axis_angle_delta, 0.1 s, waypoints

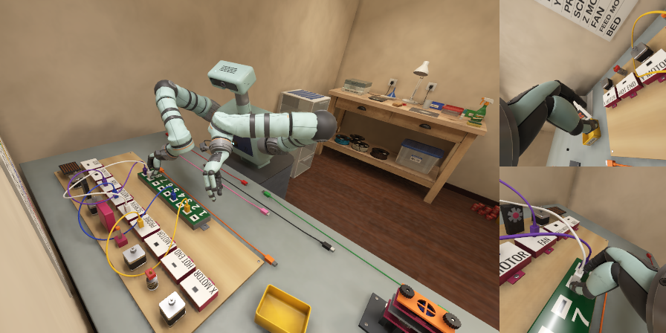R 587 -41 50, 37 -1 -93, -1 -100 1, 7, tips 15 26 104, 13 52 106, 6 38 53. L 584 330 180, 9 42 -90, -87 -40 -28, 18, tips 13 -18 104, 13 -60 106, 6 -37 62. Base. Camera 911 686 565, -68 -53 -51, -67 74 12

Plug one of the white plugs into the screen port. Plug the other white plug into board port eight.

right position: 0.0 0.0 0.4; rotation: 0.43 -0.90 0.04 0.5; gripper: 1.1; thumb: 0.0 -0.3 0.0; index: 0.0 0.4 -0.1; middle: 0.0 0.0 0.0
left position: 0.1 0.0 0.0; rotation: -0.86 0.39 0.33 0.4; gripper: 1.9; thumb: 0.0 0.1 0.0; index: -0.1 0.0 0.0; middle: 0.0 0.0 -0.1
base: 0.1 0.0 0.0
